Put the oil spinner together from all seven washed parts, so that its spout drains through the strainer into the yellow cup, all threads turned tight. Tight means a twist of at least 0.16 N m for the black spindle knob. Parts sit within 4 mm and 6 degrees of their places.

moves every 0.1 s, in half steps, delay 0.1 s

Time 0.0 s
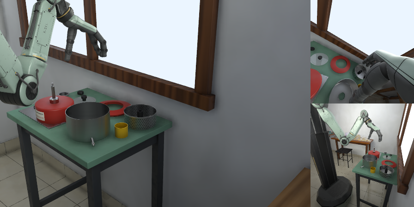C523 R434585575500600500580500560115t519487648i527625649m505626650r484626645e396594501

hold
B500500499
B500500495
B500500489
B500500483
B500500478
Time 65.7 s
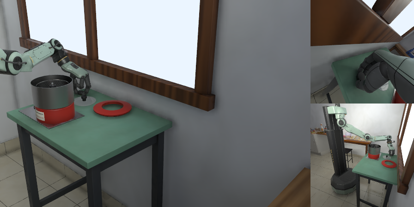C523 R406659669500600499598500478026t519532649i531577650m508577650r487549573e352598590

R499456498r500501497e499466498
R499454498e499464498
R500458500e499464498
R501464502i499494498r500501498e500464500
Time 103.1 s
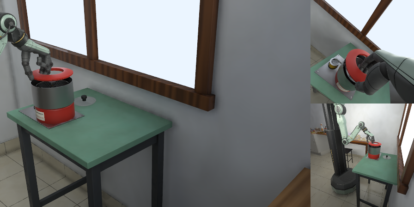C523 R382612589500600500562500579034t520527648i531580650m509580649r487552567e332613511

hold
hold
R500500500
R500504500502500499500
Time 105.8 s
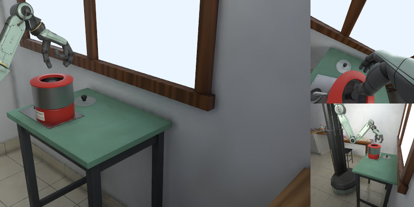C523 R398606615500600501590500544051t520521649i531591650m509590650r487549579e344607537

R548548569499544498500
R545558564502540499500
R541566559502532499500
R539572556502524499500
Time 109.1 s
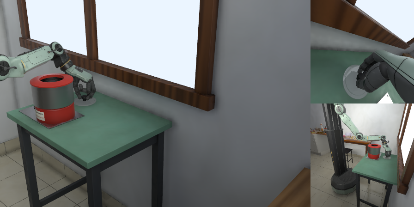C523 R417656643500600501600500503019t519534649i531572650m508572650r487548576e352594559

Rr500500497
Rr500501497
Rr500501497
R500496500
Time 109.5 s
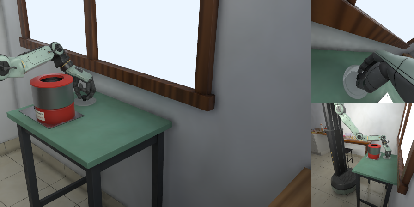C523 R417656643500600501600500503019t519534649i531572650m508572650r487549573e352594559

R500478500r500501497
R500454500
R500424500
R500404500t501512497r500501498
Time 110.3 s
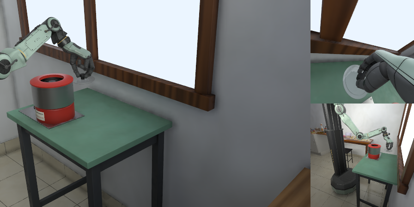C523 R417624643501600501600499508019t519534649i531572650m508572650r487552568e352593561

R477398462498474501500
R465414446500472500500
R453442430500472500500
R445468419498474501500
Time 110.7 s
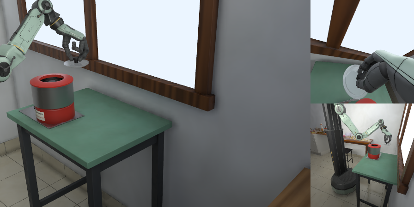C523 R411603634501600501596499527019t519534649i531571650m508572650r487552568e353594558

R443492413497474502500
R445510412498474501500
R448524416498478501500
R454530427498484501500
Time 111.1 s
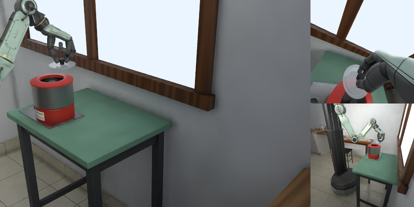C523 R400602615501600501589499545019t519534649i531571650m508572650r487552568e347604543

R463528443498488501500
R472524459497492502500
R484516475t501513497i498493498m500495498
R493508488498498501500t501511497i498494498r500500499
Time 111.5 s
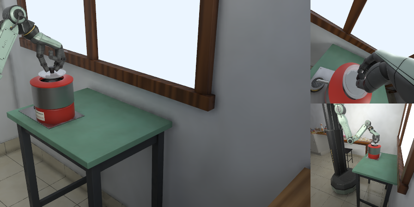C523 R393607604501600501586499552019t519534649i531571650m508572650r487552568e340610529

Rm500496498
Ri499494498
hold
R501502502
R501508502
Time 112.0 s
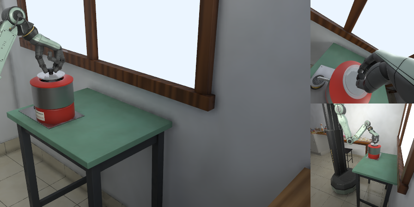C523 R392608602500600500585500553019t519534648i531572650m508572650r487552567e339610527

R501512502
R500512500
R500512500
R500512500
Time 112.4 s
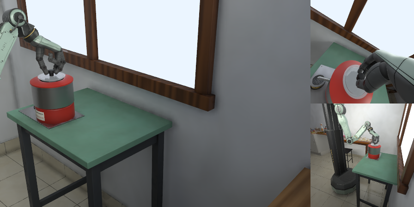C523 R392610602500600500585500553019t519534648i531572650m508573650r487552567e339611526

R500510500
hold
hold
Rt501509498i499495498
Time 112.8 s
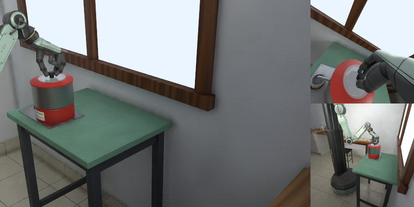C523 R392612602500600500585500553019t519534648i531572650m508572649r487552567e338611525

R500500500t500504499i500498499m500498499
R500498500t500499500i500501500m500501500
hold
R500496500t500499500i500501500m500501500
R500494500t500499500i500501500m500501500
R500480500t500498500i500503500m500503500
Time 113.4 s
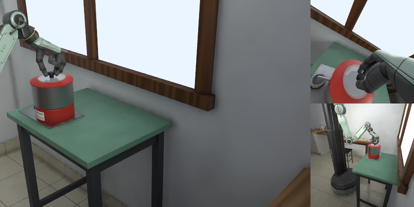C523 R392612602500600500585500553023t519532649i531573650m509574650r487552567e338611525

R500464500502500499500t500494500i500508500m500508500r500499503
R499448498506500495500t500491500i500512500m500511500r500498506
R498436497511500492500t500490500i500513500m500513500
R498436497513500490500t500489500i500512500m500512500r500499506
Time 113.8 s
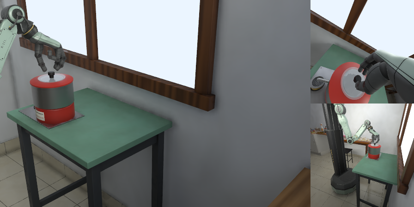C523 R392605602502600502585497553035t519527649i531581650m509581650r487551570e340610529

R498446497510500490500t500490500i500510500m500511500r500499506
R499456498507500492500t501494500r500499506
R500466500505500496500t501499500r500499504
R500482500
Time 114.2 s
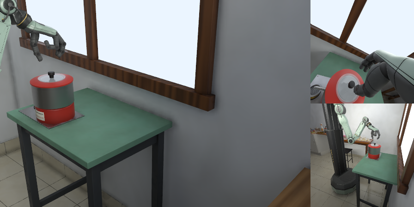C523 R392592602508599511585487552060t519515649i531594650m509595650r487549577e341609532

hold
Rr500500501
hold
R501500502502500499500
hold
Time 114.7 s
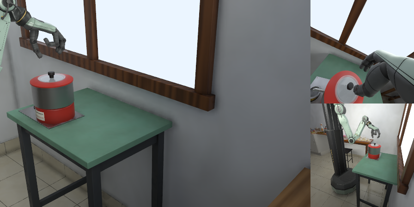C523 R392590602509599511585487552060t520516649i531595650m509596650r487549580e342608533

hold
hold
hold
hold
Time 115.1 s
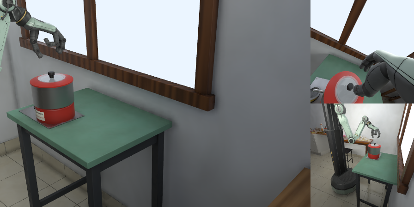C523 R392590602509599512584486552060t520516649i531595650m509596650r487549580e342609533

hold
hold
hold
hold
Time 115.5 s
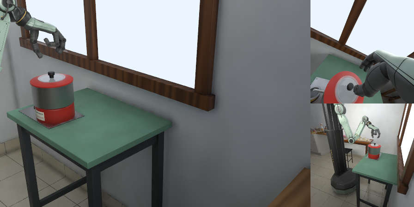C523 R392590602509599512584486552060t520516649i531595650m509596650r487549580e342609533

done
